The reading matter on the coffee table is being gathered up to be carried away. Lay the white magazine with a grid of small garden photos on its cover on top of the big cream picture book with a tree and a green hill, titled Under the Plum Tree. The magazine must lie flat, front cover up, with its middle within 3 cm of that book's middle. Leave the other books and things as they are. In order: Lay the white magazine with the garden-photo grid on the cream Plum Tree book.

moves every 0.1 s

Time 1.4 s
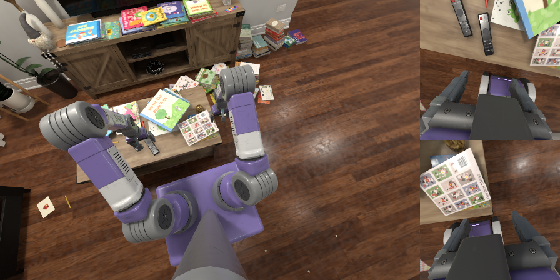C569 R515719372500600500595500532094e521596334 L409707327500600500595500532094e421584292

R500500500500500500460 L500500500500500500460
R501502500500500502460 L502502502500500500460
R502504500500501504460 L506504505501499500460
R504508500500503508500 L513509511502498501460
R506512499500504512500 L519514516502497501460
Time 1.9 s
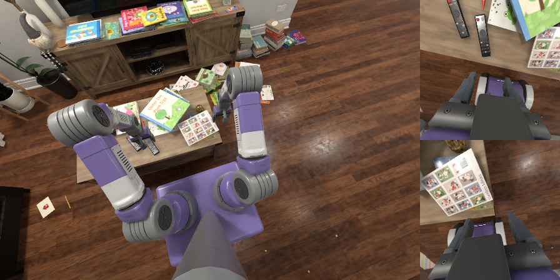C569 R516721373494600500595506530078e527597336 L412709329500600502594500533063e423585294

R509514500501504516460 L523517520503497501460
R509515500501505518500 L525518522503496502460
R510515500501505518500 L526518522503496502466
R510515501501505518500 L526519522503496501500
R510515500501505518500 L525519522504496501500
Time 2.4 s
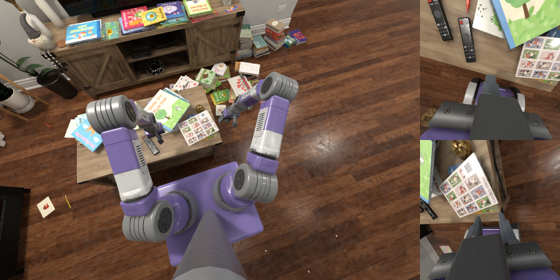C569 R522730372461592504590538521038e558608338 L426720342496600507591500540000e435593304

R509514500501505518500 L526519521504496502500
R510514500501505518500 L526518522504496502500
R511514501501505519500 L525519523504496501500
R511514501501506519500 L524518522503497501500
R511514500501506518500 L524517520503497501500
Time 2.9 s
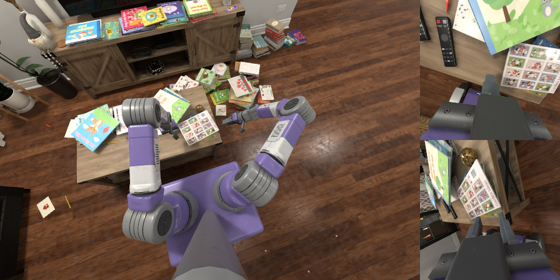C569 R526736373436576509576563515038e585630330 L439729353493599512589500546000e449604312

R510513500501505517500 L520514516503497501500
R510513500501504516500 L514510511502498501500
R508510500501504513500 L508505507
R506507500501503510500
R503503500
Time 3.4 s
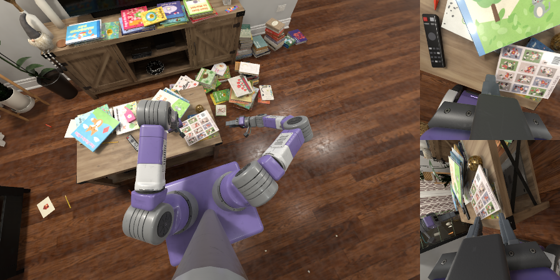C569 R531742373418555516557581511038e593650320 L445734358491599515587500549000e456610314

R501502500500501502500
hold
hold
hold
R500502500 L500503500
R500508500e500507501 L500509500e500508500
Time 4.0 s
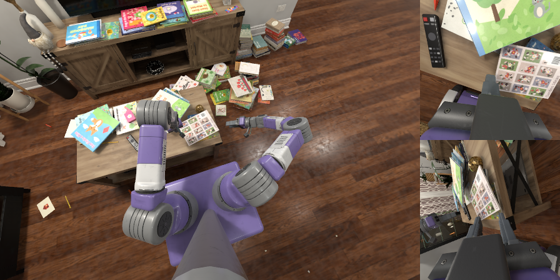C569 R531743373418555517557582510038e593651320 L445734358492598515587500549000e456610314

R500516500e500516500 L500516500e500516500
R500523499e499522500 L500523500e500522500
R500524500e499523500 L500524500e500523501
R500524500e499523500 L500523500e500523501
R500520500e500521500 L500520500e500520500
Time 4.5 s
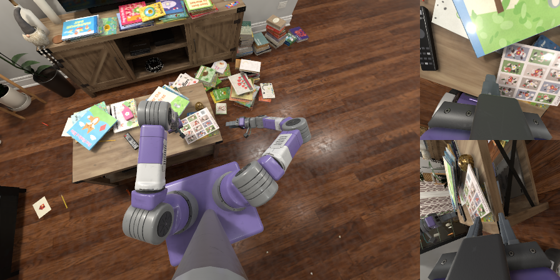C569 R532744373418555517557582510038e593652320 L445736358492599515587500549000e456611315

R500520500e500519500 L500520500e500520500
R500520500e500519500 L500520500e500520500
R500520500e500519500 L500520500e500520500
R500518500e501519500 L500519500e500518500
R500514500e502515500 L500515500e500515499
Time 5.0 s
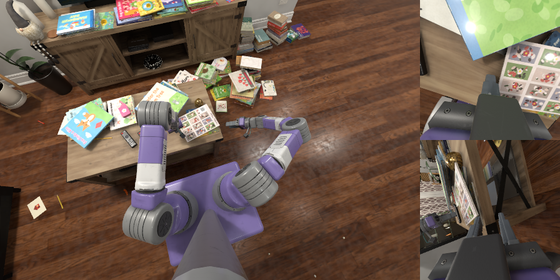C569 R531744373418555517557582510038e593652320 L445736358492599515587500549000e456612315

R500508500e502508500 L500507500e500508498
R500502500e501502500
hold
hold
hold
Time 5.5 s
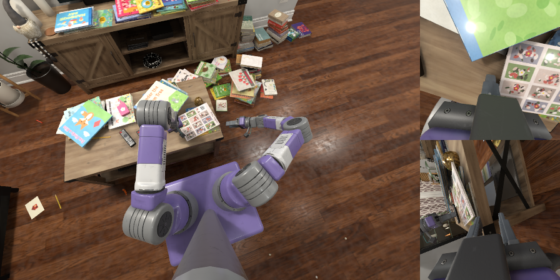C569 R532743373418555517557582510038e593651320 L445734358492598515587500549000e456610314

R500500500500501503500 L501504500
R499499500500502506500 L502508501
R499498501501503511500 L505513503
R498496502501504515500 L507515504
R499496501501505518500 L509513505
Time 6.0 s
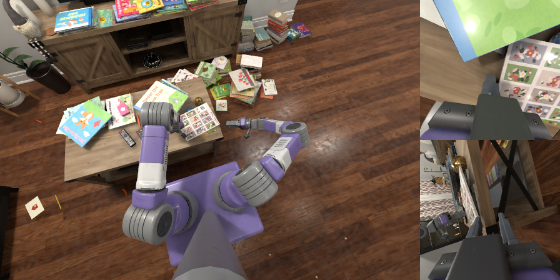C569 R531742373412542521544589509038e594658316 L447739359491599515587500549000e458615316

R498496501501505518500 L512508506
R499496501501505518500 L514503507501500500500
R499496501501505518500 L514500508
R500496501501505518500 L513500508
R500496501501505517500 L513500507
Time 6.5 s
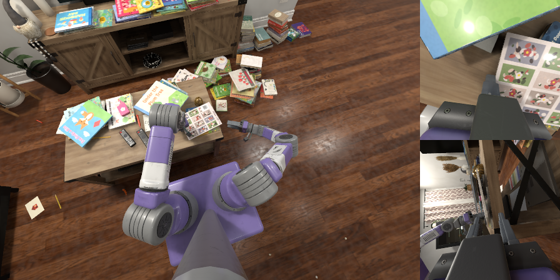C569 R531740374405510530513599508038e589675310 L454741363491598516587500549000e463618316

R500497501501504513500 L510500505
R500498500500502509500 L506500504
R499498501500501505500
hold
R500501500
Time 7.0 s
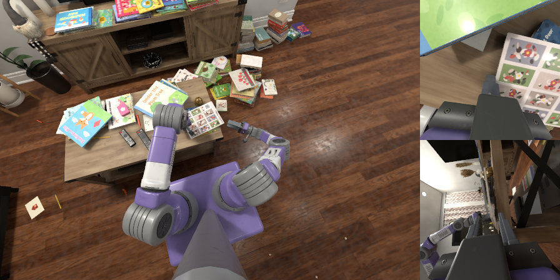C569 R531738374406496533499600508038e584681309 L457741365491598516587500549000e465619316

hold
hold
R494499499 L498494499
R489499499 L494487497
R483498501 L487475494
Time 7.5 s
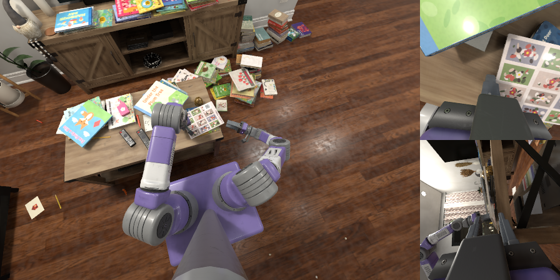C569 R528738374406496533499600508038e585681308 L456738364492598516587500549000e464617315

R479498503500500499500 L480466490
R480499504 L475461486
R484500505500501500462 L472461483501502501500
R490500504 L469464479504504502500
R495499502500500500500 L467468475505506502500
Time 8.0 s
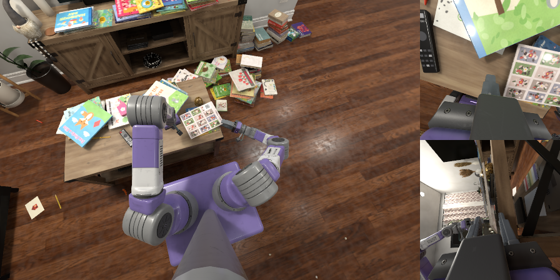C569 R519738376406496534499600508038e583681310 L442718356491598519589499546000e455596309

L466471472506507502500
R499500500 L466471471507508503500
L466471471507508503500
L466472472506508503500
L466473473506508503500
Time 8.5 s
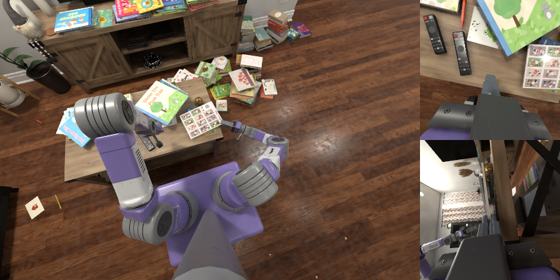C569 R519738376406497534500600508006e583681310 L424703340490594532595499533000e439578294

L469474474506507503500
L475479479505506502500
L484486486503504501500
L492494493
L498498498501500500500
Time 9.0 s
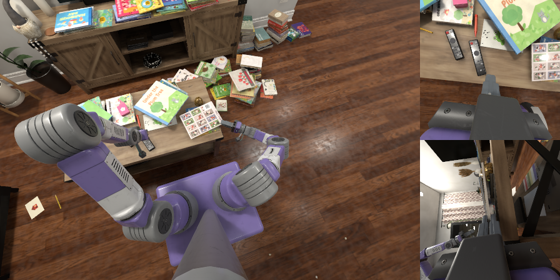C569 R519738376406497534500600508005e583681310 L413693331490591541597500524000e428570281

L500500500
hold
hold
R501497500
R502494499
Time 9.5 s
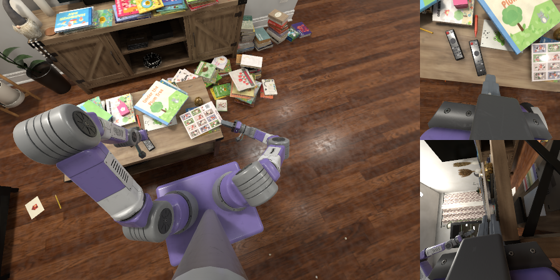C569 R519738376406498534500600508005e584681310 L413693331490591541597500524000e428570281

R504485498499500501500
R505476498
R505465498498500501500
R501458498496500501500
R493458500496500502500
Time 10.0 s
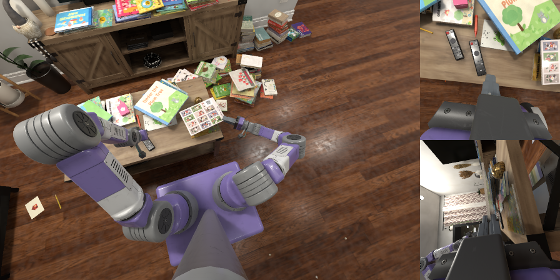C569 R520721375406500535501600503005e595668308 L412693331490591541597500524000e428570281

R483465504497501502500
R470476509498502502500
R461486511499503502500
R453494513500503502500
R449498514501504501500
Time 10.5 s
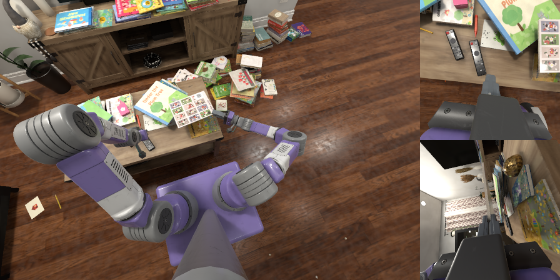C569 R504712380408501539500600500005e595665311 L413693331490591541597500524000e428570281

R447500514501504501500
R447501514500504502500
R447502515500504502500
R448502515500505502500
R449503514501505501500
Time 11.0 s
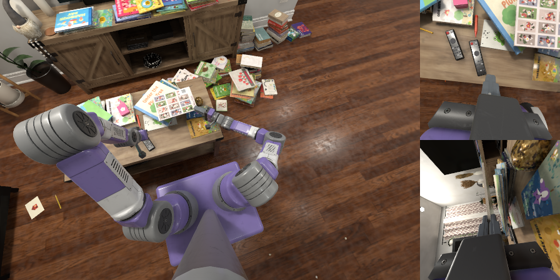C569 R473713389412500548500600500005e578680316 L413693331490591541597500524000e428570281

R451504513501504501500
R456505512501503501500
R464505510500503502500
R474505507
R484503504501502501500
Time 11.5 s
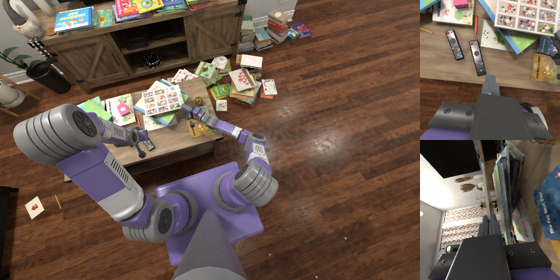C569 R454716394415500552500600500005e559689318 L413693331490591541597500524000e428570281

R493501502
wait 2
R500499500
hold
R499501500501500502500
R499504500
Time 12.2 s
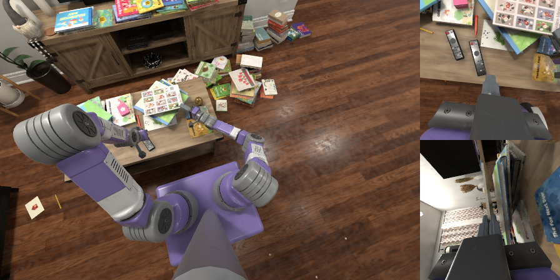C569 R452716394415499553499600501005e556690318 L413693331490591541597500524000e428570281

R499507500500499502500
R500508500e497497505
R500509500e497498504
R500508500500500500521e497499502
R499505499e497499501
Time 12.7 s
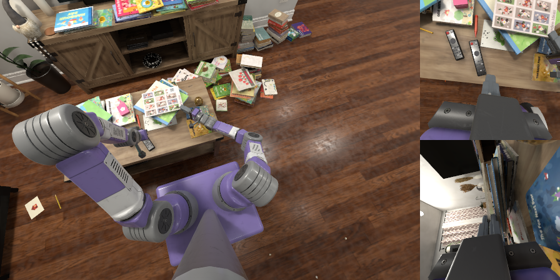C569 R452721394415499552499600500005e554689320 L413693331490591541597500524000e428570280

R500503500
hold
hold
hold
hold
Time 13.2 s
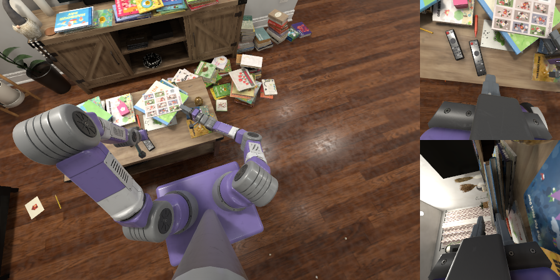C569 R452721394415499552498600500026e553689320 L413693331490591541597500524000e428570280

hold
hold
R504500497
R508500495e510499498
R515499491e518497496
R521497487e526495494
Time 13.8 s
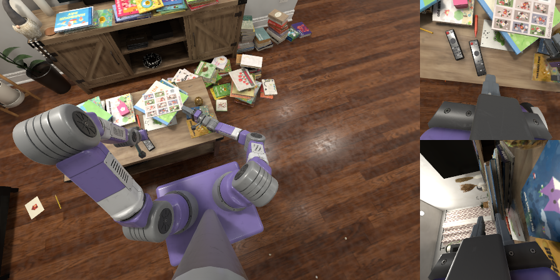C569 R457721391415499552498600500026e558689319 L413693331490591541597500524000e428570280

R526491485e533494491
R527483484500500500540e536494488
R525475484500500500540e536493485
R522471486501500500540
R516475491501500500540
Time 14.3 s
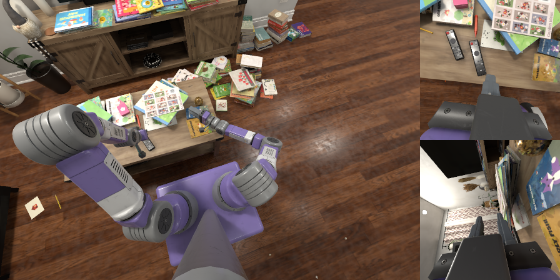C569 R470710383415498553499600501039e576686312 L413693331490591541597500524000e428570280

R509484494500499500540
R504492497500499500540
R501497499500500500533
hold
hold
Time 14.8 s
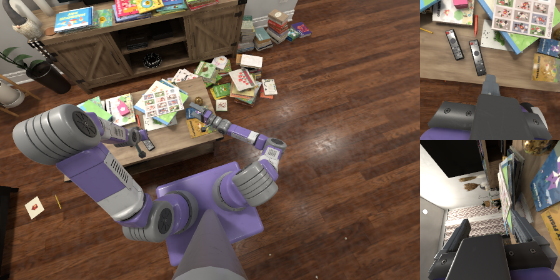C569 R472707382415499552499600501094e580685310 L413693331490591541597500524000e428570280

hold
hold
hold
hold
hold
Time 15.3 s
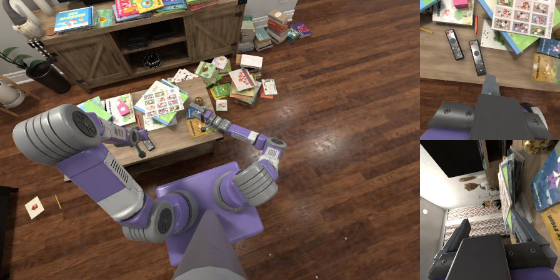C569 R472707382415499552499600501094e579685310 L413693331490591541597500524000e428570280

hold
hold
hold
hold
hold
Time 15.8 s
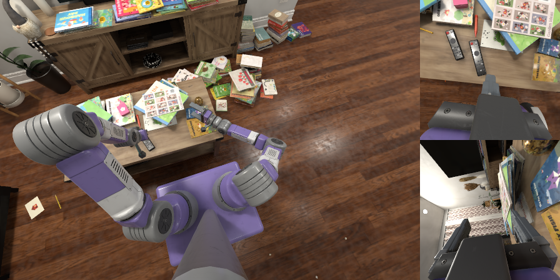C569 R472707382415499552499600501094e579685310 L413693331490591541597500524000e428570280

done
